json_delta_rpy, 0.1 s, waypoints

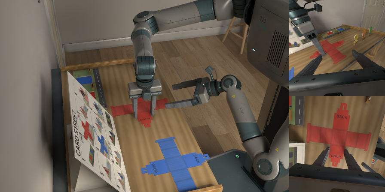R 557 -173 24, -2 -9 -100, -98 17 0, 61. L 418 -186 64, 69 -58 -42, -64 -77 0, 128. Base. Camera 956 751 908, -31 -72 -62, -92 40 0

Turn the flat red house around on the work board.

{"right": {"position": {"x": -1.0, "y": -2.4, "z": -4.0}, "rotation": {"roll": 5.0, "pitch": -0.9, "yaw": -0.1}, "grip": 0.47}, "left": {"position": {"x": -0.1, "y": -0.8, "z": -17.0}, "rotation": {"roll": 0.0, "pitch": 0.0, "yaw": -0.1}}, "base": {"forward": 0.0, "left": 0.8, "turn_left": 0.0}}
